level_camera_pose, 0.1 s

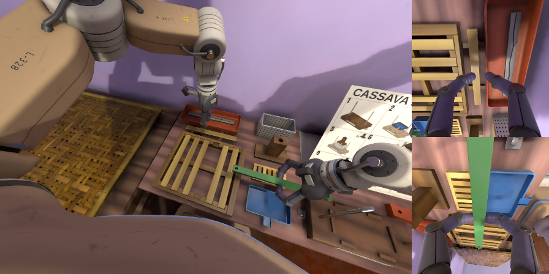R 208 424 128, -31 93 18, -33 8 -94, 12, tips 0 -16 130, 0 13 128. L 3 428 371, 0 100 0, 30 0 95, 16, tips 0 17 146, 0 -16 147. Base. Head 16 55. Camera 495, 0 82 57, 100 0 0
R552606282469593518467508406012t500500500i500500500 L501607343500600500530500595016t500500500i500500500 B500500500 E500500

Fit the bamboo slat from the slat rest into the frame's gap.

R552606282469593518467508406000t500518489i500473480 L500608340500600498530502595017t500500501
